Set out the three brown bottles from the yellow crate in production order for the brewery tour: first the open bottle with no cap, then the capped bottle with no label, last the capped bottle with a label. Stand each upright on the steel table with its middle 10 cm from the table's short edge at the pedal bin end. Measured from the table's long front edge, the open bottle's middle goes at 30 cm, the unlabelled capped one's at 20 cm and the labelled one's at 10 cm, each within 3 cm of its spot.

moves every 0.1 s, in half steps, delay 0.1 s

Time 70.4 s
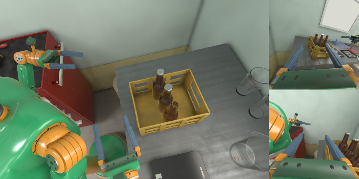C563 R472609280467507594594511533080e449632217 L432617347599508490493466406080e359647317

hold
R502502503501502497500
R505504509503506493500
R512508516507512489500 L498500501
R520514525509520485500
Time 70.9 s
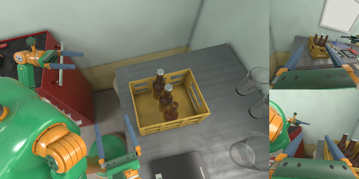C563 R473610281470506595595508530080e449632218 L432617347599508490493466406080e359647317

R530516533512524481500
R536516539512526478500
R542514545511528477500
R546512549510528478500
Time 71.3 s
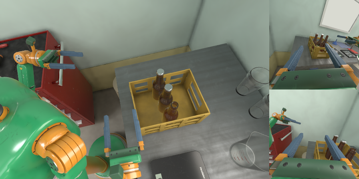C563 R479613289487500599599492513080e445639225 L432617347599508490494466406080e359646317

R553510552510530478500
R560510555508530479500
R568506561506532480500
R577502565503534482480
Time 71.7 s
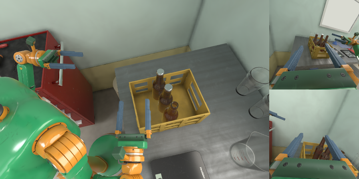C563 R491614301507494600597476492080e444645236 L432617347599508490494466406080e359646317

R585500565497536488500
R592496561491536496500
R585490547484532505500e566504535
R572486526481528514500e578494527
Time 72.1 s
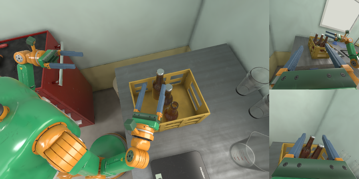C563 R509613314529495596590469471060e451648246 L432617348599508490494466406080e359646317

R556486508479524523500
R544488492478520525500 L498500497
R534490479479518527500
R526492470477516528500
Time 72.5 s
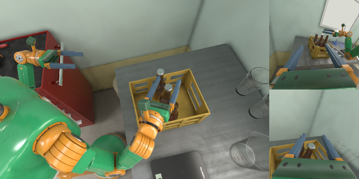C563 R521611316542515589590478461060e469645250 L432617348599508490493466406080e359646317

R518494461477512528500
R513496452480510529500
R503498444482508528500
R497500438481508526500e536450455
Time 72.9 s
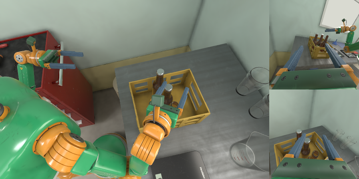C563 R525610307544538582589491456060e484636246 L432617347599508490493466406080e359647317

R492502444485504521500e520456448
R490502457489502516500e508468455
R493502474e501482471
R496502490498500504500
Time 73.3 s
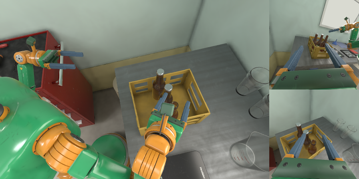C563 R524610296540551576589500454060e488627237 L432617347599508490493466406080e359646317

R497500499
hold
hold
hold
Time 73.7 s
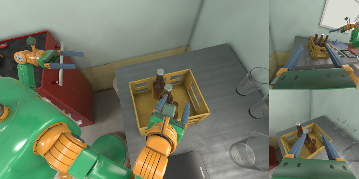C563 R524611296539552576589500454060e488626235 L432617348599508490493466406080e359647317

hold
R493498497
hold
hold
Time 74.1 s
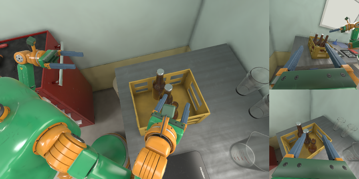C563 R524611295539552576589500454060e488626235 L432617347599508490493466406080e359647317

R497500499
hold
R497502499
R500514504e488508491
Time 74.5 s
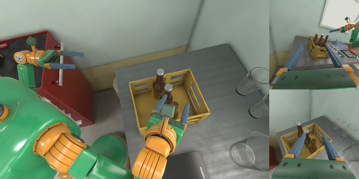C563 R524611295539552576589500454060e488626235 L432617347599508490493466406080e359647317

R502532511e477516486
R505556516e465532493
R509570518
R510574520
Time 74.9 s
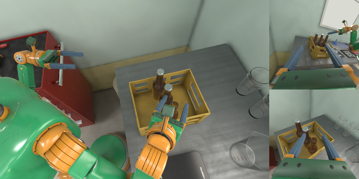C563 R525619298539552576589500454060e484630234 L432617347599508490493466406080e359647317

R509568518
R506554513
R502540508
R500528504500502500500
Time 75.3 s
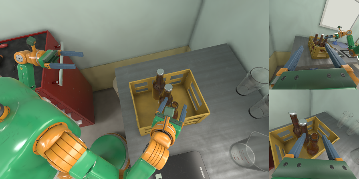C563 R527632302539552576589500454060e476637235 L432617348599508490493466406080e359647317

R498518501
R499510498
hold
hold
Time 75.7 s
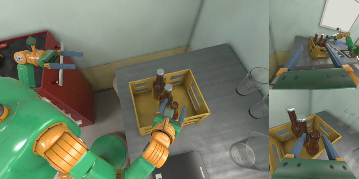C563 R527636303539552576589500454060e473639236 L432617347599508490493466406080e359647317

R497498499500500500460
R497498499500500500460
R497498499500500500460
R497498499500500500469
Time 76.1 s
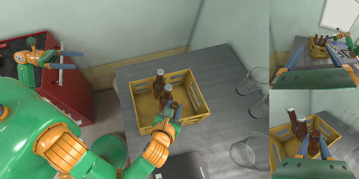C563 R527636303539552576589500454030e473639236 L432617347599508490493466406080e359647317

R497496499
R500482500500498500500
R507466503500496500500
R521446508500490500500
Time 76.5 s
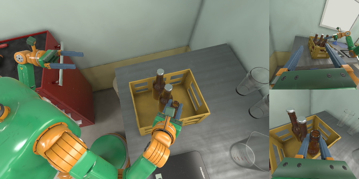C563 R528634303538553576589500455030e474638236 L432617347599508490493466406080e359647317

R532430513502486499500
R538416516502484496500
R539410518502484496500
R534404521503488498500
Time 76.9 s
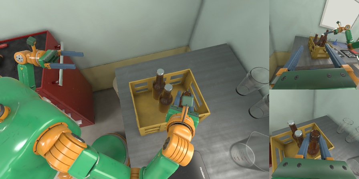C563 R535619306530553579594501465030e488627237 L432617347599508490494466406080e359647317

R526402524503492498500e547408508
R513410525502500496500e533414503
R504420521502504496500e518422496
R497440514502506499500e510442496
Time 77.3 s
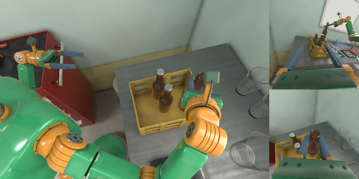C563 R541601311527553580595500468030e499607237 L432617347599508490494466406080e359647317

R494460509502506499500e504466500
R494482506e502484499
hold
R497498499
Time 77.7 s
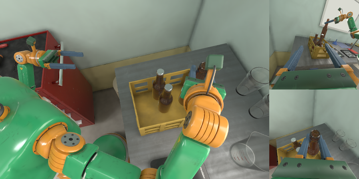C563 R540594313530553580594500465030e500599237 L432617347599508490493466406080e359646317

hold
R494498499
hold
hold
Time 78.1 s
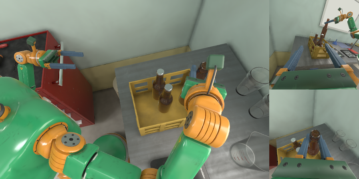C563 R541594313530552580594500465030e500598237 L432617347599508490493466406080e359647317

R494498499
hold
R494498499
hold
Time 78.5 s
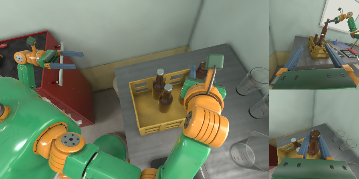C563 R540594313530552580594500465030e500598237 L432617347599508490493466406080e359647317

hold
R498492513501500502500
R501484532
R503474559
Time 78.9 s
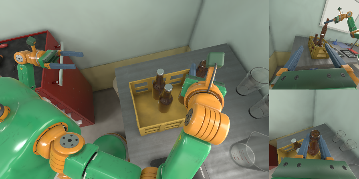C563 R541593314529553580594501466030e500598237 L432617347599508490493466406080e359647317

R502466583500504500500
R493464600500510500500
R485470605502518499500
R476486602502526499500
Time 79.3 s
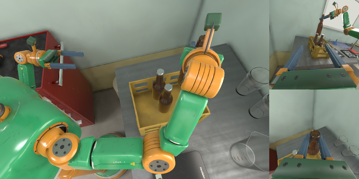C563 R541586333533554578592500461030e504595256 L432617348599508491494466406080e359647317

R469502594501532502500
R467522584501536502500
R469544575500538500500
R475566570500536500500
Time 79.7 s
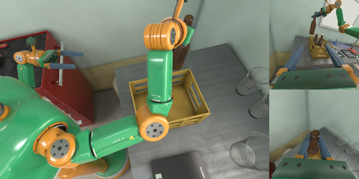C563 R536588352551553568580499440030e502593274 L432617347599508490494466406080e359647317

R479584565500530500500
R486596558501520502500e476532541
R495602550501510502500e484524524
R502606538501500502500
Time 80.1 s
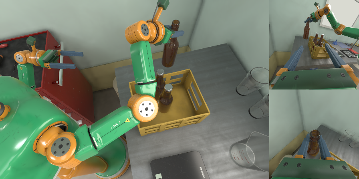C563 R533605367563552558568499426030e496598286 L432617348599508490494466406080e359647317

R504608530
R503606520499494503500
R501594509e493530497
R497574499e497522495
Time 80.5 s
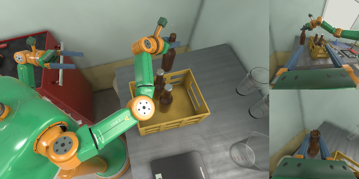C563 R534626374561552560570500428030e494606287 L432617348599508490494466406080e359647317

R497554495e496518498
R497536495e496514500
R497524495e497506502
R497518495e497506502
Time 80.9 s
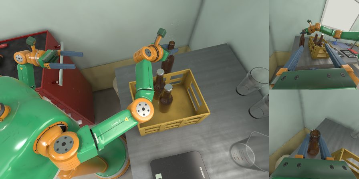C563 R534635374561552560570500429030e494610286 L432617347599508490493466406080e359647317

hold
hold
hold
R502508499
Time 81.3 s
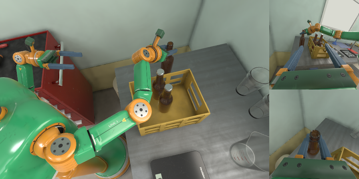C563 R533636373561552560570500429030e493610287 L431617347599507490493466406080e359647317

R497502499498500501530
R497502499
R496498498501500502500
hold
